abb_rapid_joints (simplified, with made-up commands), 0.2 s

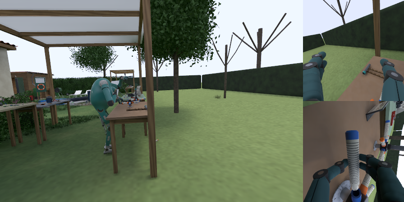R joints 19 28 -60 136 1 -68 27, 284 48 835, 51 59 -63, 40 48 78, 20, tips 0 -19 144, 12 18 146, -12 18 146. L joints 60 54 -19 131 -118 46 -76, 448 20 1263, 54 -84 -7, -82 -51 -25, 126, tips 0 75 145, 12 -74 147, -12 -74 147. Torso joints 481. Base. Camera 112 -2589 1172, 26 96 -13, 96 -27 -4
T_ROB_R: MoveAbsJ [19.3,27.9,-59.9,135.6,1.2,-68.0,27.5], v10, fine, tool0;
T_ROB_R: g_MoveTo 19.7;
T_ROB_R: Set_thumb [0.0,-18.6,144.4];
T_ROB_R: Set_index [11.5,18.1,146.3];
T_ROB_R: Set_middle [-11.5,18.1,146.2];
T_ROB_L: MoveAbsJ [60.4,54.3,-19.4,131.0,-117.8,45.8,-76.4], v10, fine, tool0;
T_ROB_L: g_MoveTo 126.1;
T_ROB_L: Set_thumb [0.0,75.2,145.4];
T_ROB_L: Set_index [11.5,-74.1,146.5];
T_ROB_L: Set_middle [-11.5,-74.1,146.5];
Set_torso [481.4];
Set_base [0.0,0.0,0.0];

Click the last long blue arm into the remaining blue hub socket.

T_ROB_R: MoveAbsJ [19.4,28.1,-59.7,135.7,1.5,-68.0,27.5], v10, fine, tool0;
T_ROB_R: g_MoveTo 4.7;
T_ROB_R: Set_thumb [0.0,15.4,125.4];
T_ROB_R: Set_index [11.5,-9.6,133.6];
T_ROB_R: Set_middle [-11.5,-9.6,133.6];
Set_base [0.0,-0.1,0.0];
